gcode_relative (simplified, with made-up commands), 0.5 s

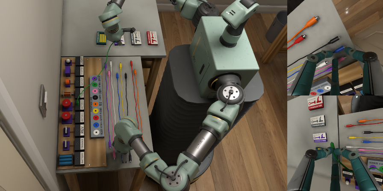R 422 -289 167, -21 -31 -93, 53 76 -37, 0, tips 0 -13 145, 5 2 145, -4 3 145. L 424 262 41, 0 4 -100, 2 100 4, 30, tips 0 38 147, 13 -8 147, -14 -8 147. Base. Camera 534 718 1297, -16 -51 -85, -99 10 12

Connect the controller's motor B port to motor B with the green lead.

T1 G91 G1 X15.7 Y22.4 Z0.0 A13.5 B-9.4 C-1.1 S0.0
T2 G91 G1 X0.0 Y-0.3 Z0.1
